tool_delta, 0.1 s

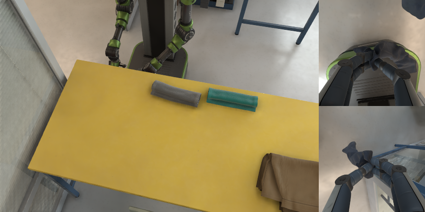R -388 1851 1226, -13 82 -56, -20 -57 -80, 0, tips 0 -7 145, 12 6 147, -12 6 147. L -180 1954 1256, 0 100 0, -86 0 50, 0, tips 0 11 146, 12 -5 147, -12 -5 147. Base. Camera 2328, -3 88 47, 100 3 0

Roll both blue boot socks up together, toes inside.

R500515477t500516492i500486494m500488495 L500500472t500482492i500513494m500514494 B500500500
